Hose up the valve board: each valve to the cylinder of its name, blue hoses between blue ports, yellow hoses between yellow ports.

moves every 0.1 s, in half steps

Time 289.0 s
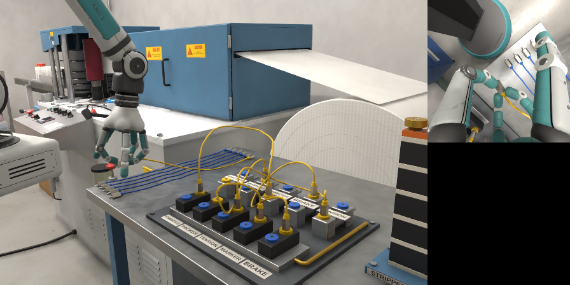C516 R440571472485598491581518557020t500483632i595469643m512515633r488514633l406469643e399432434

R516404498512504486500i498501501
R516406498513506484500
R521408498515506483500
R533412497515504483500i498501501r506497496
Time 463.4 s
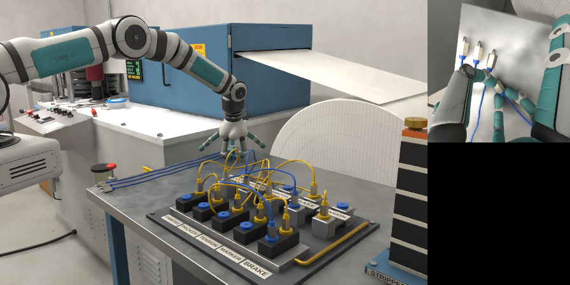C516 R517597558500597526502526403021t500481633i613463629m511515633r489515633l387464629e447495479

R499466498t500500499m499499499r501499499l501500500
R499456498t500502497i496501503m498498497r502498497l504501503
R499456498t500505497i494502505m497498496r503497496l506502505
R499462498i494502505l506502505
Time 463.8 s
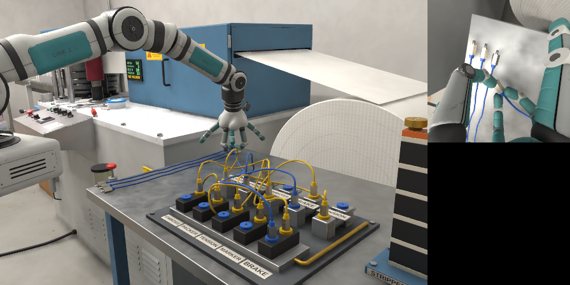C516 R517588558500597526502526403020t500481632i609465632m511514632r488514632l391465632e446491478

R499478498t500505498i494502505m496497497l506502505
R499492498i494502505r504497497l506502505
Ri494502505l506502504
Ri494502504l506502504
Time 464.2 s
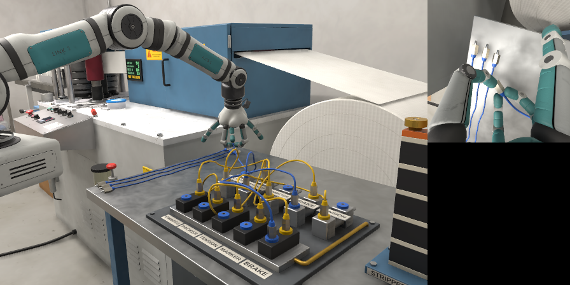C516 R517587558500597526502526403020t500482632i602467638m511514632r489514632l398467638e446490478

Ri494502504l506502504
R498494496i493502504l507502504
R498474484498494501500t500505496i493502504l507502504
R498450468496488500500i493502504l507502504
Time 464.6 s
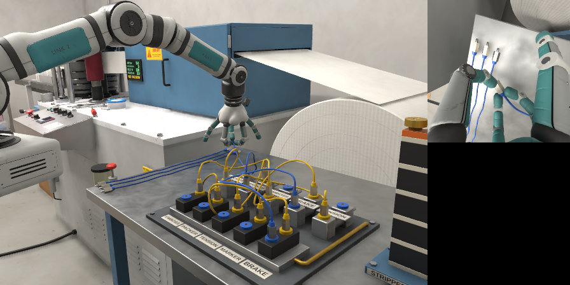C516 R517583555499597525506525403020t500482632i595469642m512514632r489514632l406469642e446488477

R497424451493480499500i494502503r505497497l505502503
R496406439490474498500l504501502
R497400430486468497500
R496402422484462498500
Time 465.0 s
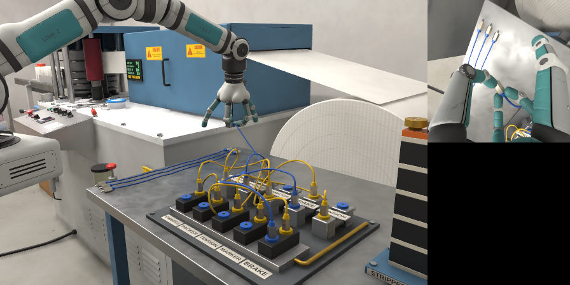C516 R516564542497599516527516405020t500482632i590471645m512514632r489514633l410471645e443474470

R496408413483458496500
R495414405482456494500
R494426398484452492500
R495438389483450490500
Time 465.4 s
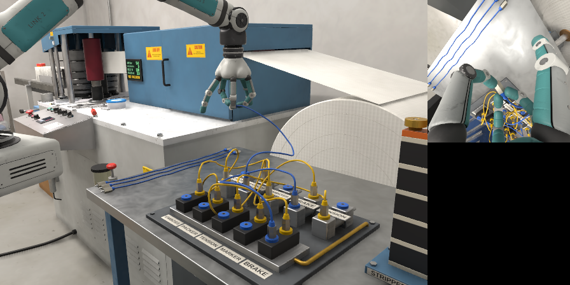C516 R515546520499600503559503419020t500482632i590471645m512514632r489514633l410471645e437460461

R493452384482448488500
R493464379483448485500i499500500m494497497
R492478376484446483500
R493488373486446482500
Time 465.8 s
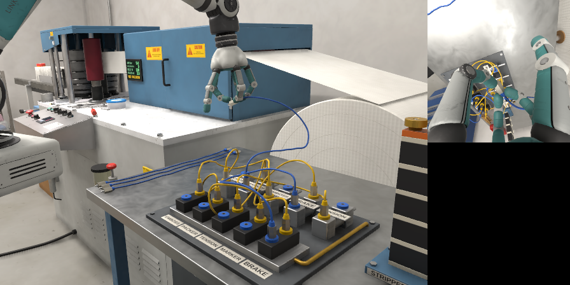C516 R514540493512599494585486450020t500482632i589471645m511514633r489514633l410471645e426446448

R493494373490446480500
R492498371492446480500
R490498372493446479500
R492498376495448478500
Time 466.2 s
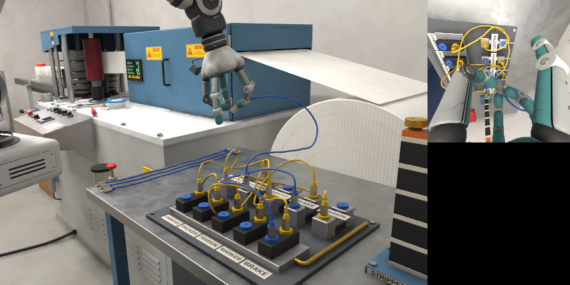C516 R513539465530595498595470489020t500482632i589471645m511514633r489515633l410471645e412436433

R492500388497454482500
R494500403498460484500
R495500411500464485500
R495500420502470488500
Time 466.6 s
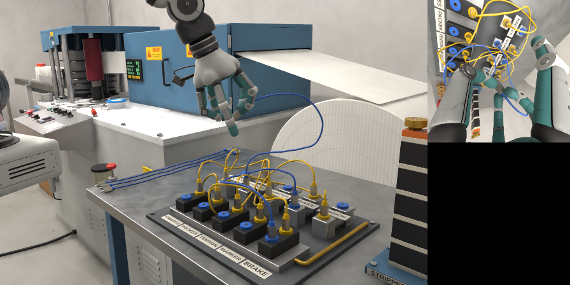C516 R513540444541591509589458517020t500482632i589471645m511514633r489515633l410471645e401432425

R495500426500474489500
R496500428500474489500
R496504428501474491500m494498496r506497496
R498508427502476490500
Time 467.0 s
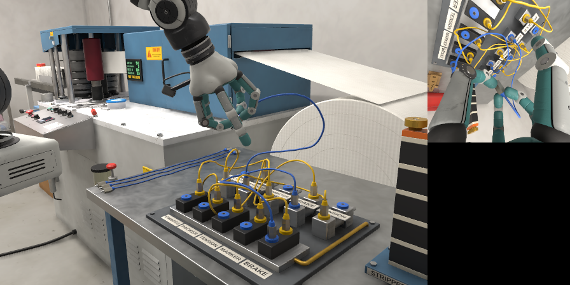C516 R512540428545587519581451532020t500482632i589471645m511514633r489515633l410471645e398431421

R498510427503476492500
R496514424503474492500
R496530417502474490500
R495546415504474490500
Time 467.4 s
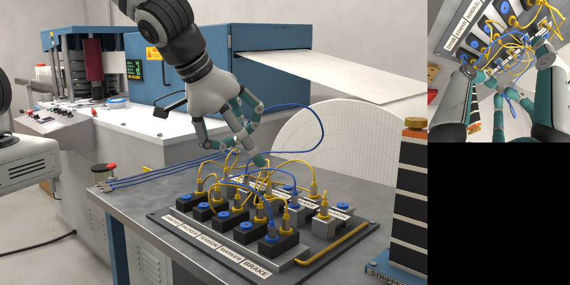C516 R511546410546583530570445545020t500482631i589471645m511515632r489515633l410471645e403433416

R498562438505476491500
R500578468504480494500
R500576489501486497500
R499562498
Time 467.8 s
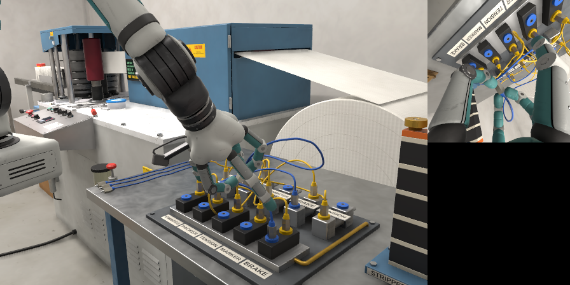C516 R511562404544581539562441552020t500482631i589471645m511515632r489515633l410471645e416438408

R502544506
R506528510
R512516514
R515510515
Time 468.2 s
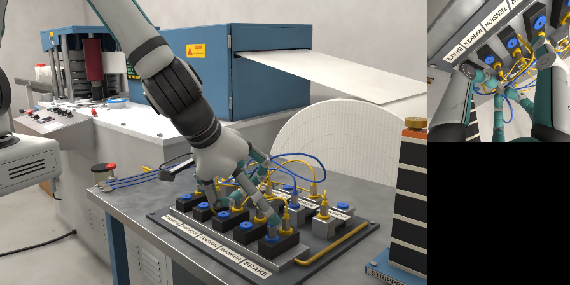C516 R514568406544581538562441552020t500482631i589471645m511515632r489515633l410471645e422441406

R512506514
R511502511t500505497m496495496r504495496
R507500506
R502498504
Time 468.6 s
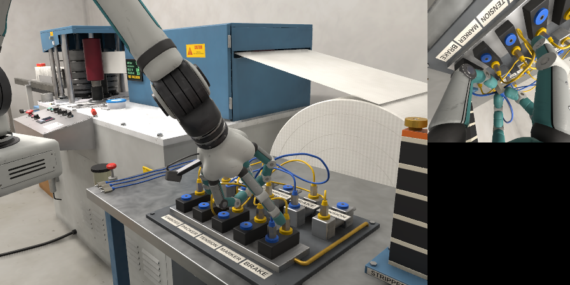C516 R516569408544581538562441552020t500482632i589471645m511514632r489514632l410471645e424442407

hold
hold
hold
R498514501499500498500
